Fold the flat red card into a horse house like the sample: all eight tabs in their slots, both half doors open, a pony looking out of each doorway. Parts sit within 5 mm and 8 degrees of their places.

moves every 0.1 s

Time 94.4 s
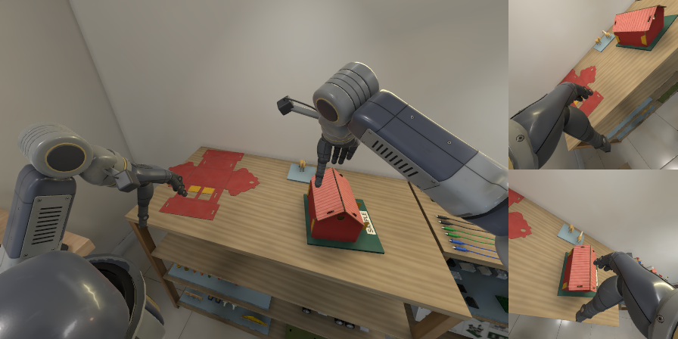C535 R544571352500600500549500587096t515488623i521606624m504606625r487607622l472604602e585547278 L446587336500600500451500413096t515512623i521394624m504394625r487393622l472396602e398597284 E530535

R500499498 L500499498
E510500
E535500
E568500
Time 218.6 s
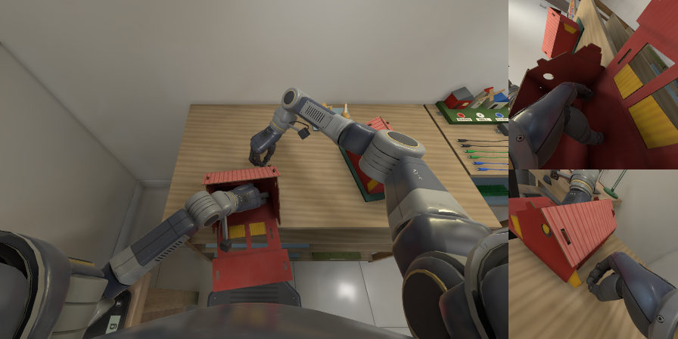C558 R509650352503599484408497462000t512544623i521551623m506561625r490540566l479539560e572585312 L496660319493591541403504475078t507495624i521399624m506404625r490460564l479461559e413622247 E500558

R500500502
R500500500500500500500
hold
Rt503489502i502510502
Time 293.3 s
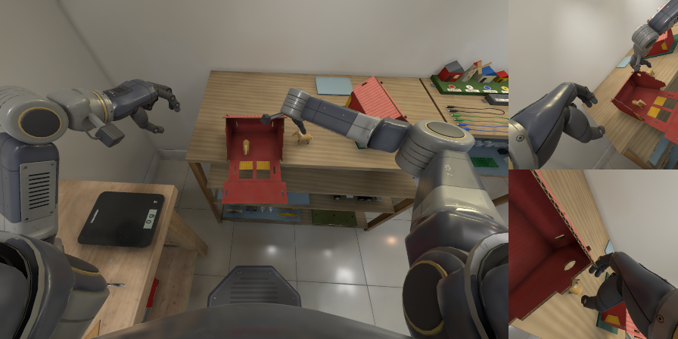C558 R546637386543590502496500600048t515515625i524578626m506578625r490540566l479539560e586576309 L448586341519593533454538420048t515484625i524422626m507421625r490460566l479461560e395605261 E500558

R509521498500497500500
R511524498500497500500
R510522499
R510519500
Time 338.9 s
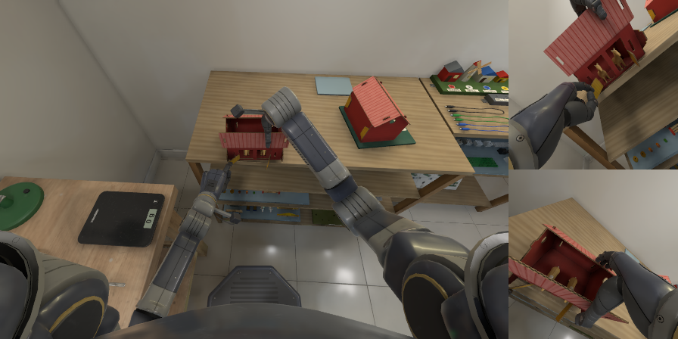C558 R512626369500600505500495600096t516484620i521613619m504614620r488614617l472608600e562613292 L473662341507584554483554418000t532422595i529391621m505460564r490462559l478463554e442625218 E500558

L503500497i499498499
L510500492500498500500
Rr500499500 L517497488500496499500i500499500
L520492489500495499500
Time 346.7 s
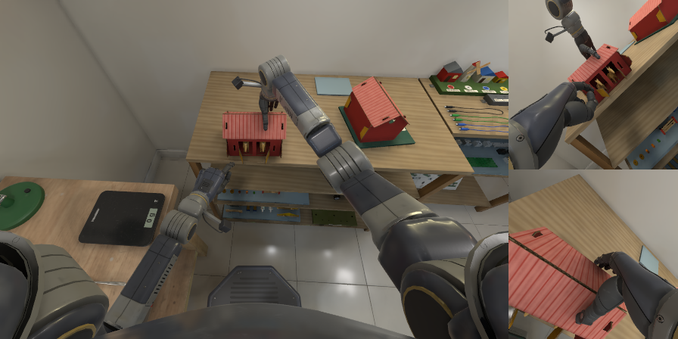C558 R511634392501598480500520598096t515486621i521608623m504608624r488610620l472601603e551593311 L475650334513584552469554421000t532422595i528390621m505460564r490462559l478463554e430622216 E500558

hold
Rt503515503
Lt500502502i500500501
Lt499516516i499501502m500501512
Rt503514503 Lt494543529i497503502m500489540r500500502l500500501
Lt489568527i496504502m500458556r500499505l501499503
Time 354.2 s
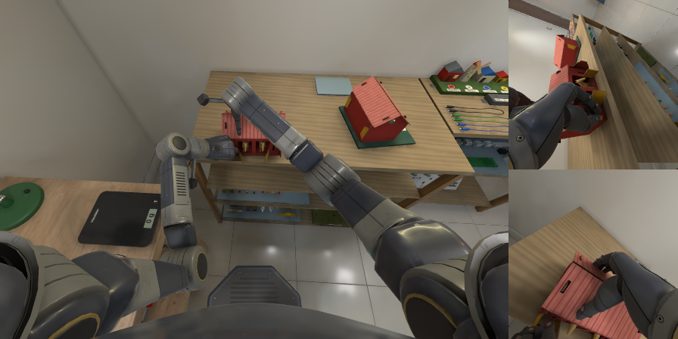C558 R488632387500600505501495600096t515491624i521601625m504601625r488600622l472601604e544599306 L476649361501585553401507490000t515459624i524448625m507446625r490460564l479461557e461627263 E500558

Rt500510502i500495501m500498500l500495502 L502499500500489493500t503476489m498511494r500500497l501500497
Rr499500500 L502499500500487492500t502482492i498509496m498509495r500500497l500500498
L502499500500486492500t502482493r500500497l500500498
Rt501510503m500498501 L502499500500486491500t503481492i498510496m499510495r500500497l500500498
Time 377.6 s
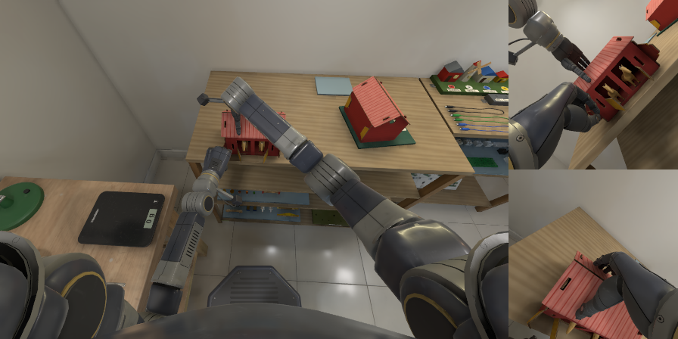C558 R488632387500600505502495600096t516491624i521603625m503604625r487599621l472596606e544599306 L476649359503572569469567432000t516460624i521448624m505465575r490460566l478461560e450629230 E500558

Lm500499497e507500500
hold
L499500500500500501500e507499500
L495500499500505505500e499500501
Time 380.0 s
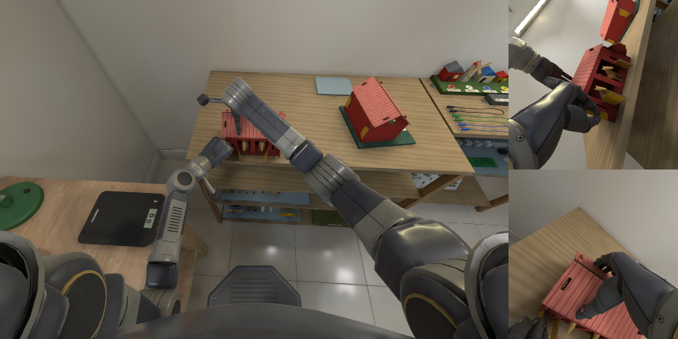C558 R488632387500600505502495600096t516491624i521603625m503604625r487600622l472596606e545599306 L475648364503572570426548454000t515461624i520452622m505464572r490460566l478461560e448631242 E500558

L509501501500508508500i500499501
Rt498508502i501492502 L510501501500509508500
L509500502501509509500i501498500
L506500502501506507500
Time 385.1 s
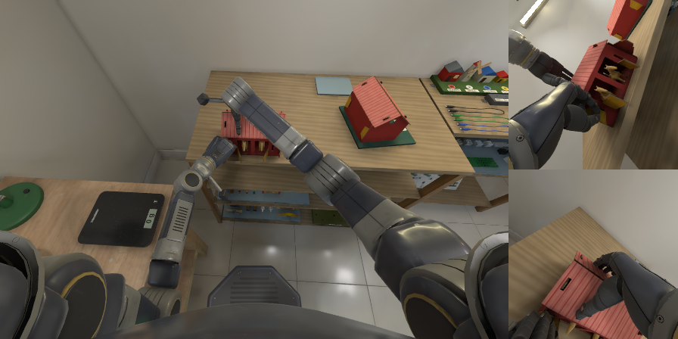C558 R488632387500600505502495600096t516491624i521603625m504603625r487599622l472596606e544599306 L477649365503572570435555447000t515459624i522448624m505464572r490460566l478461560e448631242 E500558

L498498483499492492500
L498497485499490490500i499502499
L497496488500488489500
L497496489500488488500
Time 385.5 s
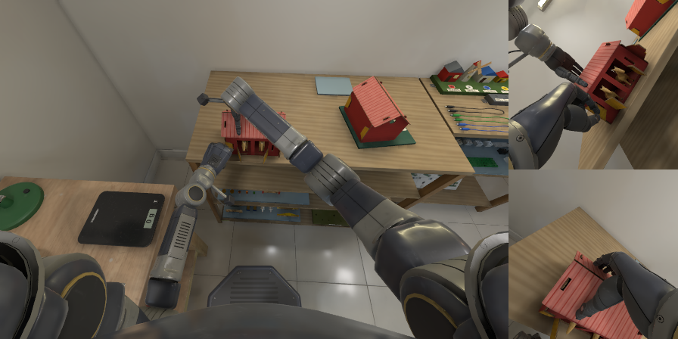C558 R488632387500600505502495600096t516491624i521603625m504604625r487599622l472596606e544599306 L475648359503572570454563437000t515459624i521448624m505464572r490460566l478461560e449630233 E500558

L497496489499488488500
L496495490499488489500
L497495490500488489500
L499496493500491491500
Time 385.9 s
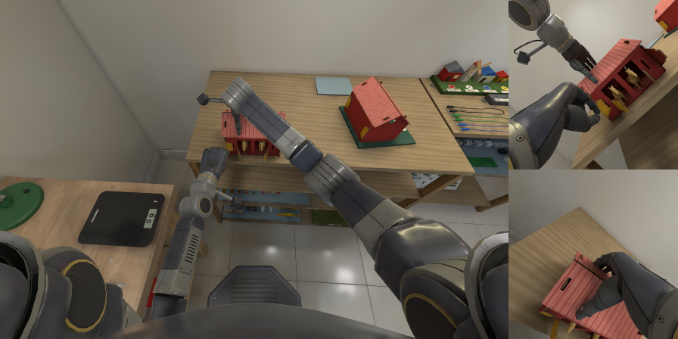C558 R488632387500600505502495600096t516491624i521603625m504604625r487599622l472596606e544599306 L474646355503572569478568430000t515459624i521448624m505464572r490460566l478461560e455628226 E500558

L500498497500496496500
hold
hold
R503496496t499505501i501494501m500498500r500499500
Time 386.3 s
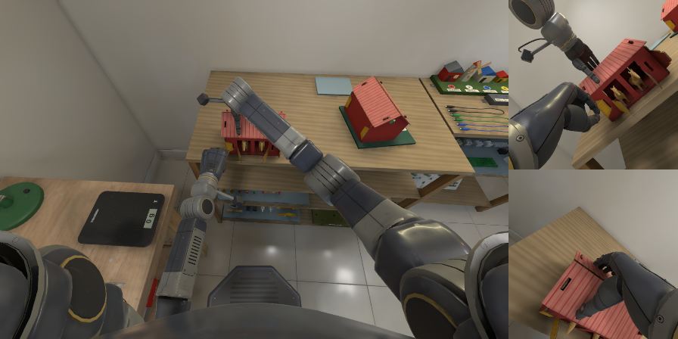C558 R488632387500600505502495600096t516491624i521602625m504603625r487599622l472596606e544599306 L474645355503572570480569430000t515459624i521448624m505464572r490460566l478461560e457627224 E500558

R504482496t500501500i500498500m500499500
R504471498t501498500i500503500m500502500r500501500l500501500
R502468498t501492498i500511498m500507499r500509499l500506498
R501479498t500492497i500509497m500508498r500512498l500511494
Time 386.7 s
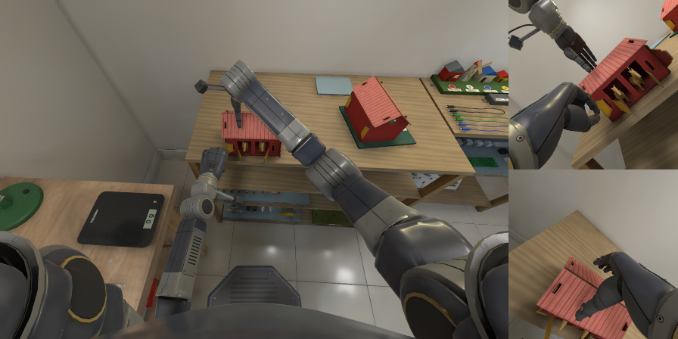C558 R489620386500600504501496600096t516488623i521607624m504607624r487605621l472600604e545596307 L474645354503572570480569430000t515459624i521448624m505464572r490460566l478461560e457627224 E500558

Rt499494497l500511493
Ri500503498l500507496
hold
Ri500503498l500499500
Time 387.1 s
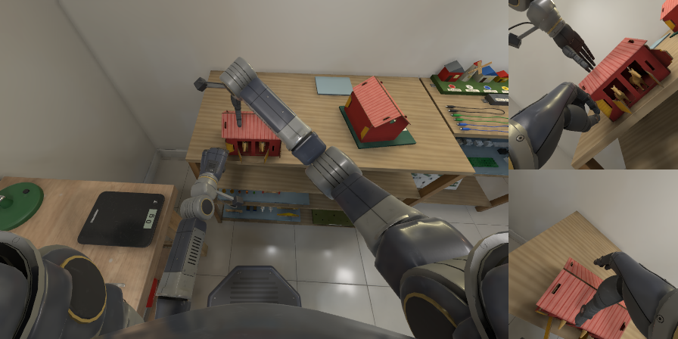C558 R489620386500600504501496600096t515483621i521607624m504611623r487611620l472609599e545595308 L474645354503572569480569430000t515459624i521448624m505464572r490460566l478461560e457627224 E500558

Rl500499501
hold
hold
Rt500501501i501502499m501499501r500487502l501496502
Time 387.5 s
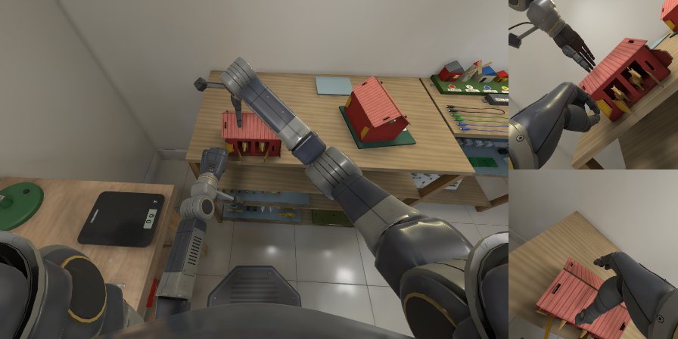C558 R489620386500600504501496600096t515484621i521606624m504611623r487610620l472608600e545595308 L474645354503572570480569430000t515459624i521448624m505464572r490460566l478461560e457627224 E500558

Rt500502501i502501499m502497501r501454495l502473508
Rt500504502i503500500m502496502r502434467l506442495
Rr502450449l506439467
Rm501498501l504463456
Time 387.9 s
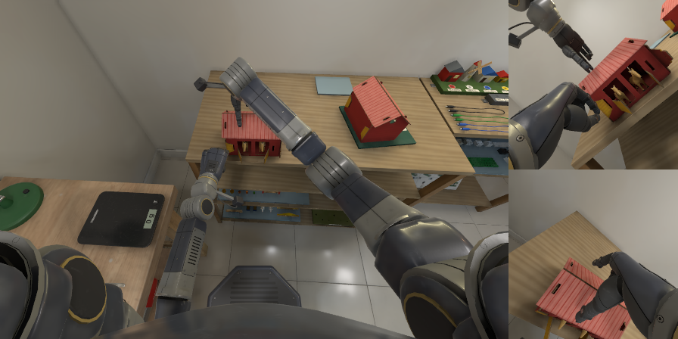C558 R489620386500600504501496600096t515487623i524603625m506607625r489540579l478541582e545595308 L474645354503572569480569430000t515459624i521448624m505464572r490460566l478461560e457627224 E500558

Rl501490469
Rr501500497l500501488
R501499499t500502501i501500500m500498500r501500495l501501495 L500499499t500504500i501496501m500501506
R514498492501495501500t500510501i500492500m500490500 L492490493t500516501i502484502m500485543
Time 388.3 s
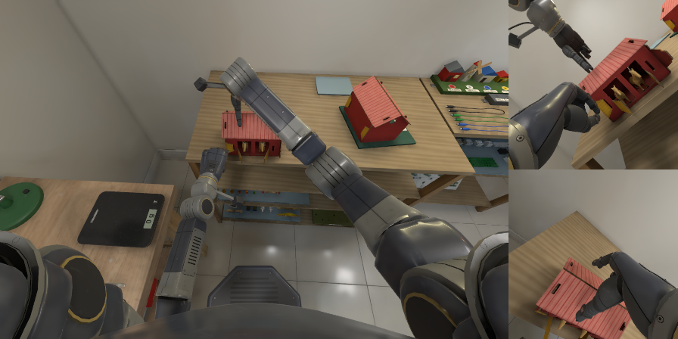C558 R490620385500600504500496600096t515489623i524601626m506605625r490540568l479539561e545595308 L474645354503572569480568430000t515461624i522446624m505466578r490460566l478461560e457627224 E500558

R531496481503488502500t500511501i500490500m500488500 L480478485t500523501i502476502m501462551
R541494474505484502500t500513500i500491499m500488500e546530477 L476470483498502500500t500527500i501476501m501454536
R543493473505483502500t500512500i500491499m500488500 L477466486495506501500t500527500i501474500m501460512
R542494474505483502500t500513500i500489500m500488500 L483469496492510503500t500525499i500475499m500468502
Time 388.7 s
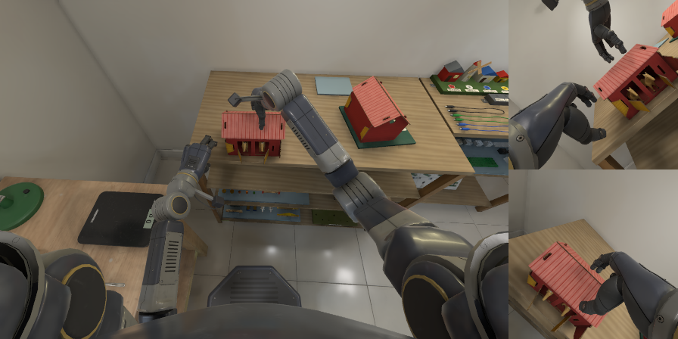C558 R507618376495599511477488597067t515506624i524587625m506588625r491540566l479539560e562607299 L464632348506575565475565428066t515495625i524412626m506415625r490460566l478461560e454626220 E500558

R541496475505483501500t500514500i500488500m500488500 L490475506490512503500i500483499
R541496476504483501500t500512500i500488500m500488500 L494479512488513503500
R542495476504482502500t500510500i500488500m500488500 L497481513487514503500t500503500m500497500
R541495475504482501500t500509500i500488500m500488500 L499481512488515504500
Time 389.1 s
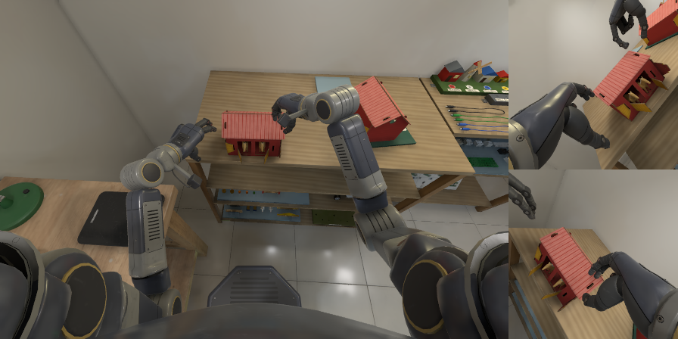C558 R525616365489598517453480586036t515521624i524571625m506572625r491540566l479539560e574616283 L462623353514586549457550425092t515507624i524400625m506400625r490460566l478461560e449630240 E500558

R538496475505483501500t500509500i500488500m500488500 L500481511488515504500
R531499478505483499500t500510500i500494500m500495500 L502480513487514503500
R523503481505484497500t500503500i500496500m500495500 L505480516486512503500
R515506485506485495500t500504500e507503485 L515481521485507504500
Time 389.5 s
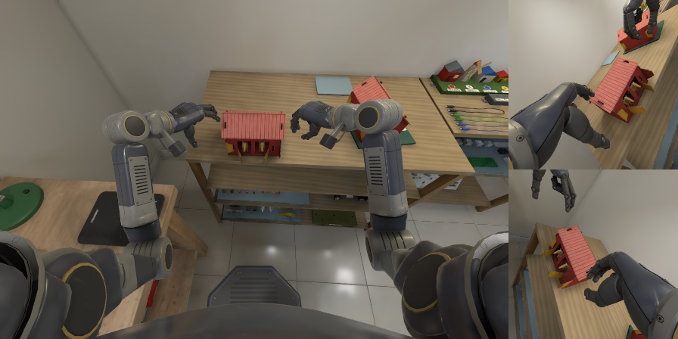C558 R537616356487597522433475570018t515529624i524562626m506563626r491540566l479539560e579621272 L464615359517595527440532427092t515507624i524400625m506399625r490460566l478461560e440626267 E500558

R508507488507485493500t500505499i499496499m500496499l500500499 L528483526485501504500
R503509489508486492500t500501500i500499500m500499500l500501500 L538488526488493503500
R499511490508487492500t500501500 L543494523493486502500
R495512491508487491500 L544498520496483502500
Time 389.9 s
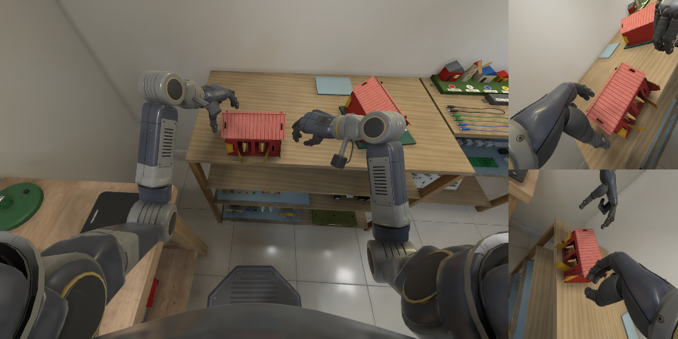C558 R538620352493595532417477551014t515532624i524561626m506561625r491540566l479540560e579623266 L480611370511599513449516415092t515507624i524400625m506399625r490460566l478461560e441617287 E500558

R493512493508487491500 L544500519496482502500
R492513493508488491500l500499500 L544501520497481502500
R492514493508488491500 L543502521497481502500
R492514494509488490500 L543502520497481502500
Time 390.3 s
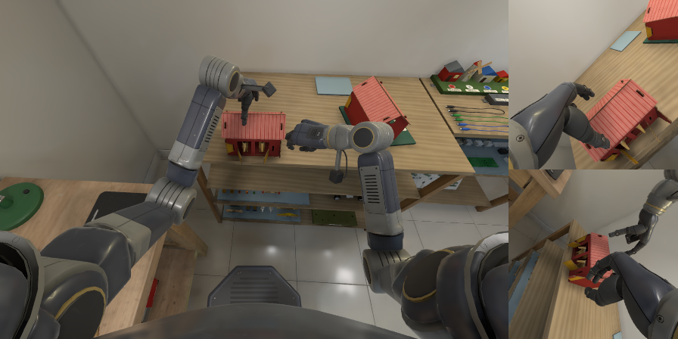C558 R535626350499590543406484531014t515532624i524561626m506561626r491540566l479539560e576625262 L499612379504600508475508404092t515507624i524400625m506399625r490460566l478461560e452609297 E500558

R491515495509488490500 L543503519497482502500
R487518498507489492500 L536513516497485502500
R482522502506491494500 L525527511498489501500
R479522506504494496500 L513532506499494500500
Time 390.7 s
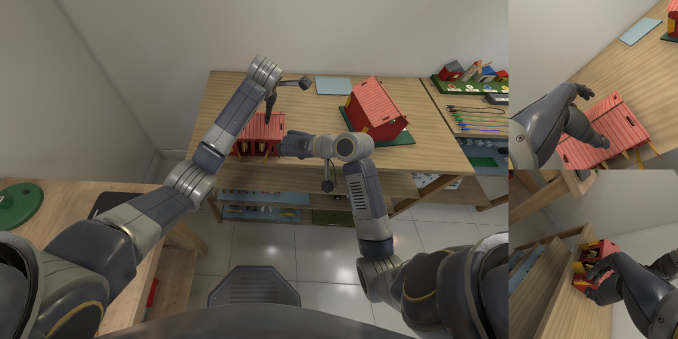C558 R529635351502585553401493515014t515532624i524561626m506561626r491540566l479539560e572627258 L513620386500600503495503400092t515507624i524400625m506399625r490460566l478461560e464601302 E500558

R479520510 L503530502500498500500
R484513507 L498524499
R493505502 L498519498
L499514499
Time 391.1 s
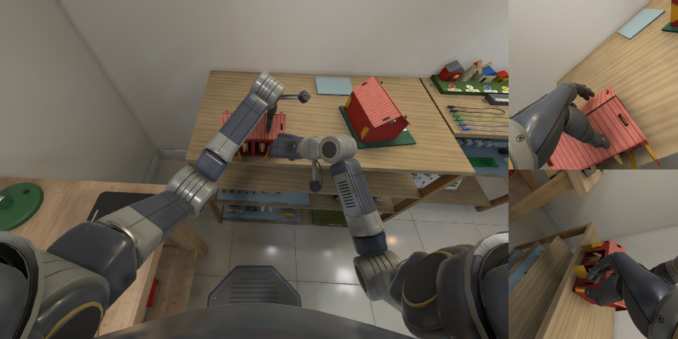C558 R524640354502585553401494515014t515532624i524561626m506561626r491540566l479539560e572627259 L514630386500600503496503400092t515507624i524400625m506399625r490460566l478461560e465603300 E500558

L500512499
L500511499
L499513499t501497501
L498513499
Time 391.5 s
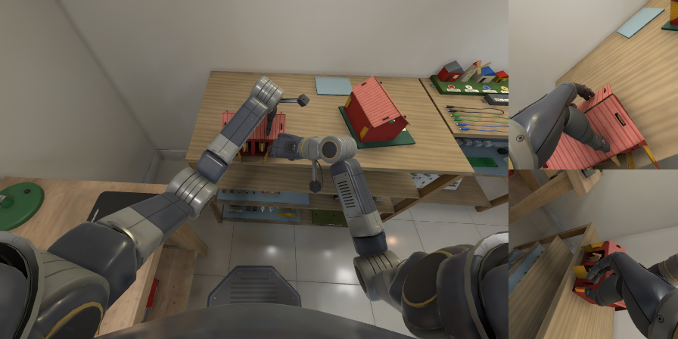C558 R524640354502585553401493515014t515532624i524561626m506561626r491540566l479539560e572627260 L514632387501600504496504400096t514512623i523400625m506399625r490460565l478461560e465604300 E500558

Lt502493502
L498512498t502492502
Lt502490502r500500502
Lt502489503
Lt502488503
Lt502487503r500500503
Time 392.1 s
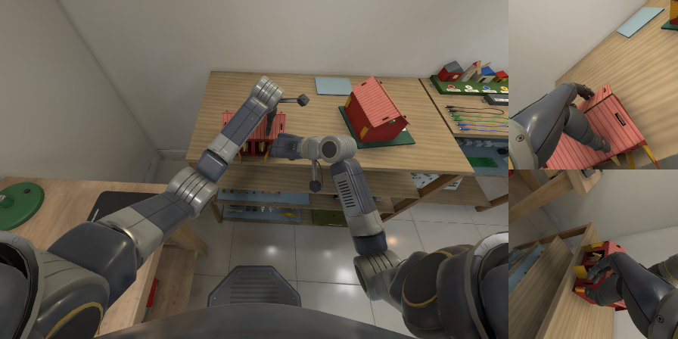C558 R524640355502585553401493515014t515532624i524561626m506561626r491540566l479539560e572627261 L514632387500600503495503400096t514512623i524399625m506399625r490460565l478461560e465604300 E500558

R500500501 Lt503487503i501501501m500501500
Lt503486503
R499500501 Lt503485504
Lt503484504
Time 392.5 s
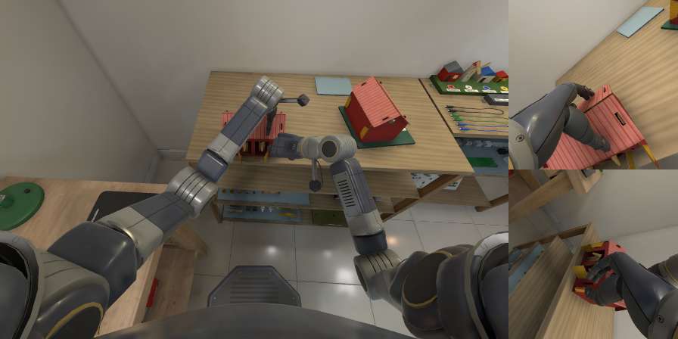C558 R524640355502585553401493515014t515532624i524561626m506561626r491540566l479539560e572627261 L514632387500600503495503400096t514511623i524399626m506399625r490460565l478461560e465604300 E500558

hold
R500502501 Lt503486503i500501500
R501509504 Lt501488503i499503501m500504501r500499500l501500499
R502515507500499500500 Lt501489503i499504501m500505501r500499498l501500498
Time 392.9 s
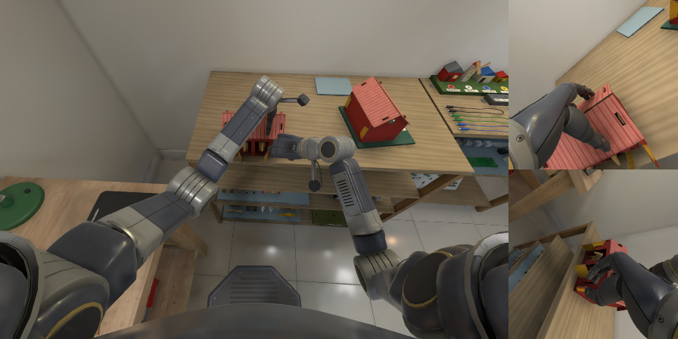C558 R524643356502585553401493514014t515532624i524561626m506561626r491540566l479539560e572627261 L514632387500600503495503400096t514511623i524399626m506399625r490459565l479461559e465604301 E500558

R501514508 Lr500500497l500500497
R500512508 Lt501489503r500500497
R500512507
R500510506
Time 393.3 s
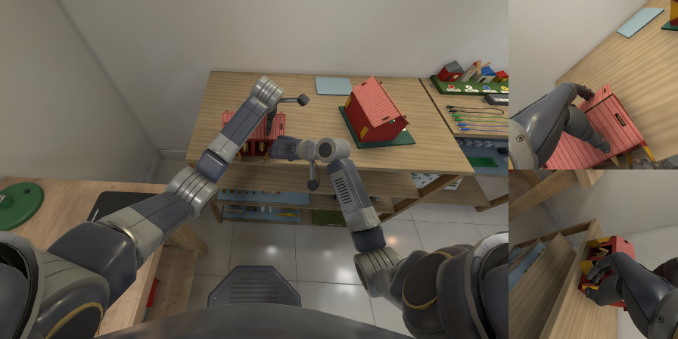C558 R525648359502585553401493514014t515532624i524561626m506561626r491540566l479539560e572626262 L514632387501600503496504400096t514512623i523400626m506400625r490459562l478461557e465604300 E500558

R499506503
hold
hold
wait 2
Rt500505500i500494500m500494500
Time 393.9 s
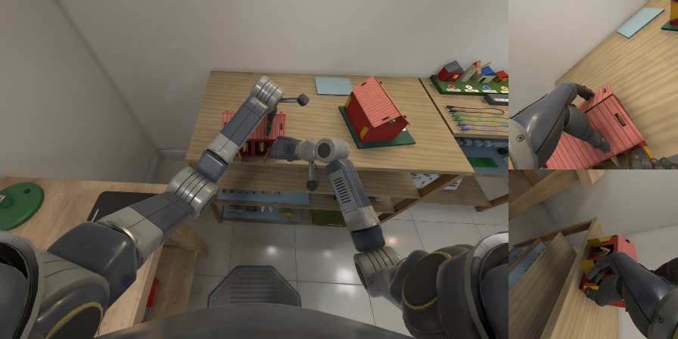C558 R524649360502585553401493514014t515532624i524561626m506561626r491540566l479539560e572626262 L514632387501600503496504400096t514512623i523400626m506400625r490459562l478461557e465604300 E500558

hold
Rt500505500i500494500m500494500
Rt500504500i500494500m500494500
Rt500504500m500497500
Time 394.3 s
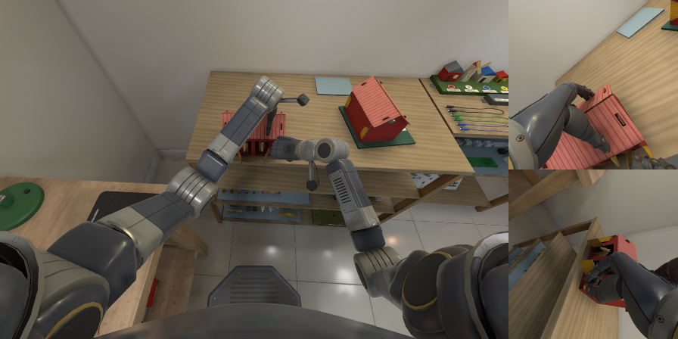C558 R524649360502585553401493514002t515538625i524554626m506555626r491540566l479539560e572626262 L514632387501600503496503400096t514512623i523400626m506400625r490459562l478461557e465604300 E500558

Rt500502499i499497499m500498498
Rt501513495i498494497m499493496r500501498l500501498
Rt503523490i497490495m499488493r500500497l501500497
R500499500500502501500t503527487i497488494m499486492l501500497
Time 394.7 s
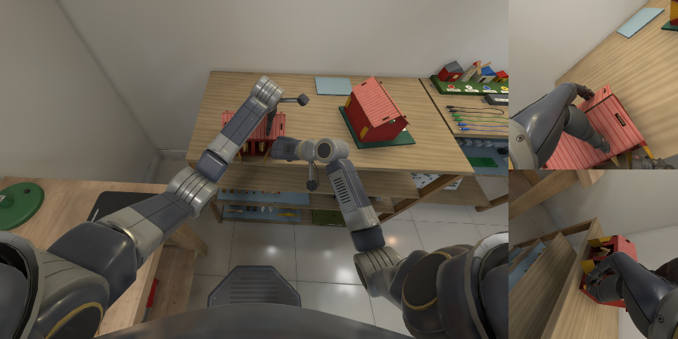C558 R524649360502585553401493514000t515540624i524552625m506554625r491540564l479539558e572626262 L514632387501600503496503400096t514512623i523400626m506400625r490459562l478461557e465604300 E500558

R499499500500507504500t503525488r500500497l501500497
R498499500500512507500r500500497
R497499500501514508500t502518493i497491497m497489495r499500497l500500498
R497500500501514509500r499500497l500500498
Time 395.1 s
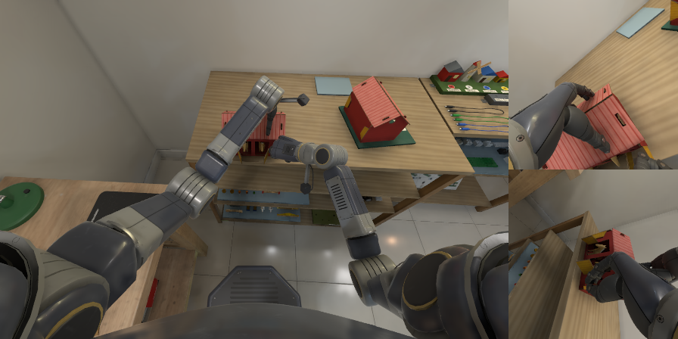C558 R524649360502585553405484529000t515540624i524551625m509553625r490540561l479539555e568628257 L514632387501600503496503400096t514512623i523400626m506400625r490459562l478461557e465604300 E500558

R497500500501513509500l500500498
R497500500500513508500i497492496r500501497l500501498
R498500500500514508500t504521491i497492496m497488493l500501498
R498500500500514508500t505524489i498491495m497486492
